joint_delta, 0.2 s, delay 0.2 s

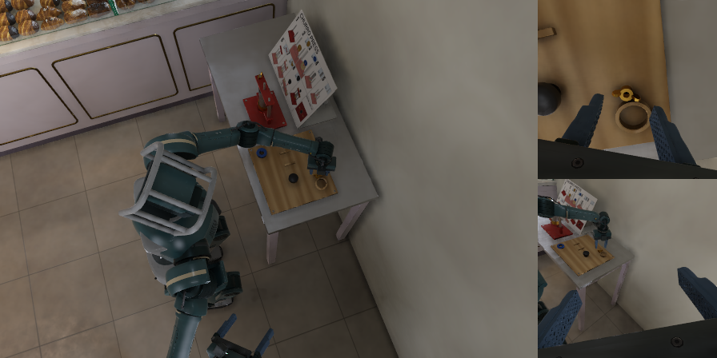R joints 118 124 -51 116 -32 93 -47, 176 -397 545, 69 60 -40, 72 -55 43, 110. L joints 63 14 -63 48 -122 86 99, 597 157 56, 0 0 -100, 94 -34 0, 54. Torso joints 440. Base. Camera 193 -478 1819, 10 35 -93, 97 -26 1

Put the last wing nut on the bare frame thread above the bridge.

L484483493457494463482500 B500500500
